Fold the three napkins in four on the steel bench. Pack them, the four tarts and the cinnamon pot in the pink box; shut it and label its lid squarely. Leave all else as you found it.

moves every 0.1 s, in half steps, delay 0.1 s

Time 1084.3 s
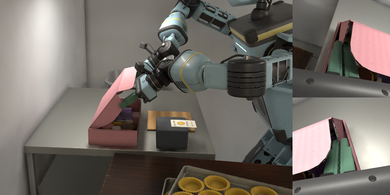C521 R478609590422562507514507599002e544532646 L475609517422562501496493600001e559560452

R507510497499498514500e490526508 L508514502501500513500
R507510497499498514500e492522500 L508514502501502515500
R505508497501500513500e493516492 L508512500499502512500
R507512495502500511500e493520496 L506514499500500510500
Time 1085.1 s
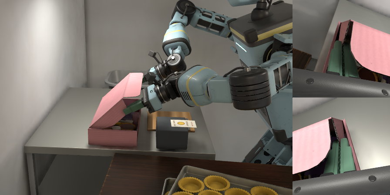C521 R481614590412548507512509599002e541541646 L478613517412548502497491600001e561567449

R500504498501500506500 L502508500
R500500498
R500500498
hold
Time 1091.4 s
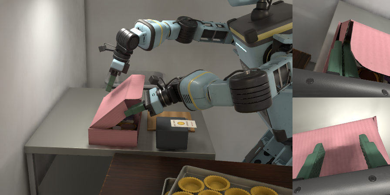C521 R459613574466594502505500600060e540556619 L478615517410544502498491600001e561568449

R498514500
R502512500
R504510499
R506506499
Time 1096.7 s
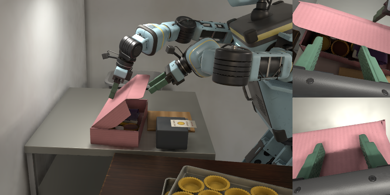C521 R462619574465594502505500600060e539557623 L500599539420560502503500600061e551555461

L486510517
L486508515500502500503
L489506514
L487506512500500500503
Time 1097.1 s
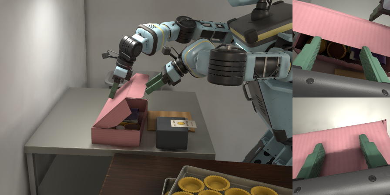C521 R462619574465594502505500600060e539557622 L497601543421561504505500600067e548556464

L488506510
L490506508500500500500
hold
L496500501500500500500
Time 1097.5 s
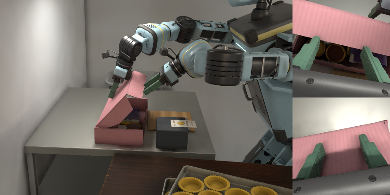C521 R462619574465594502505500600060e539557623 L495602545421561504505500600070e547557466

L498500502
hold
L498500502500500500505
L498502500
L496502499500500500506
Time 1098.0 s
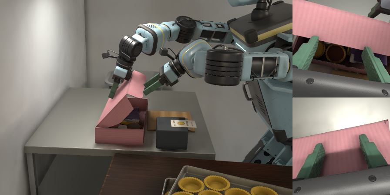C521 R462619574465594502505500600060e539557623 L495602545422562504505500600074e546557466

L496504499
L496504499500498502505
L494506499
L494506501500498500505
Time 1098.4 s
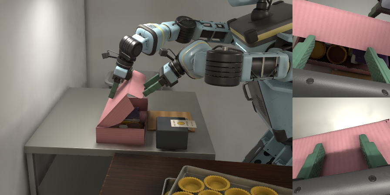C521 R462619574465594502505500600060e539557623 L495603545421561504505500600085e546558466

L494506501
L494504499500500500504
L494504499
L494504499500498500503
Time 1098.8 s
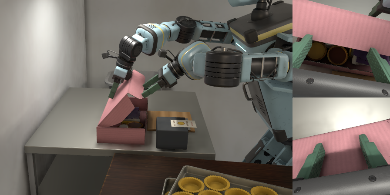C521 R462619574465594502505500600060e539557623 L494604545421562504506500600093e546558466

L492504498
L490504500500498500504
L490504500
L490504500500500502504
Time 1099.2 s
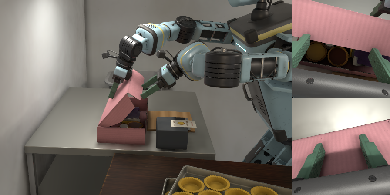C521 R462619574465594502505500600060e539557623 L493605545422562504505500600100e546559466

L490502500
L490502500
L490502500500498500500
L490502500
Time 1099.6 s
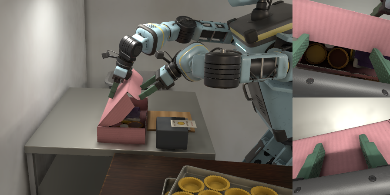C521 R462619574465594502505500600060e539557623 L492605545422562504506500600104e546559467

L490500500
L490500500
L490500500e497494505
L490500500
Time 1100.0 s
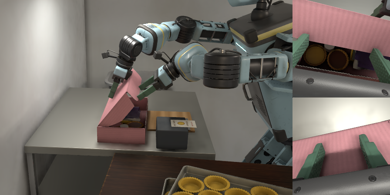C521 R462619574465594502505500600060e539557623 L490606545422562504506500600104e545559467

L490500500
hold
hold
hold
